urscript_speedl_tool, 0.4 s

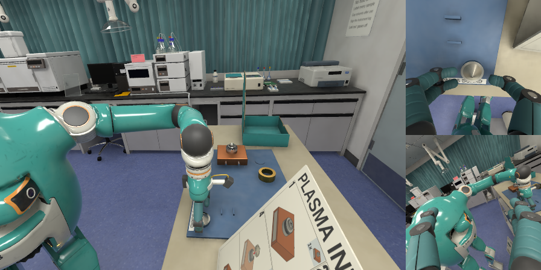R -299 109 83, 3 9 100, 92 39 -7, 126, tips 0 -75 146, 12 74 147, -12 74 147. L -26 423 360, -1 100 0, -10 0 -100, 51, tips 0 34 132, 12 -34 133, -12 -34 133. Base. Camera 1327, -2 44 90, 100 5 0

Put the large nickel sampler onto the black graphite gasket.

speedl(in_tool([0.000, 0.000, 0.000, 0.00, 0.00, 0.00]), a=5) # right
rq_move(0) # right
set_thumb([0.000, 0.000, 0.000]) # right
set_index([0.000, 0.000, 0.000]) # right
set_middle([0.000, 0.000, 0.000]) # right
speedl(in_tool([0.000, 0.000, 0.057, -0.02, 0.00, 0.06]), a=5) # left
rq_move(155) # left
set_thumb([0.000, -0.005, -0.003]) # left
set_index([0.000, 0.004, -0.004]) # left
set_middle([0.000, 0.004, -0.004]) # left
set_base([0.000, 0.000, 0.000])
